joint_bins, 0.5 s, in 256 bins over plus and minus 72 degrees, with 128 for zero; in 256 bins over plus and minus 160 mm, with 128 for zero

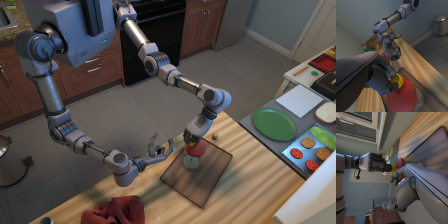R joints 12 13 90 96 -73 42, 503 -96 222, -25 93 26, 84 34 -42, 55, tips 15 12 124, 24 82 125, 5 82 126, -11 40 66, -27 38 59. L joints 60 -19 40 28 -102 -88, 604 -21 213, 0 0 -100, 34 94 0, 18, tips 15 -30 124, 22 -63 125, 5 -64 125, -11 -40 66, -27 -38 59. Torso joints 553. Base. Camera 756 -592 998, -30 61 -74, 86 50 7

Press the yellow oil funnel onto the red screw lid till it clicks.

127 128 129 128 128 128 145 128 128 128 128 128 128 128 128 128 128 128 128 128 128 128 124 128 130 127 129 126 56 128 128 128 128 127 128 128 128 128 128 128 128 128 128 128 128 128 128 128
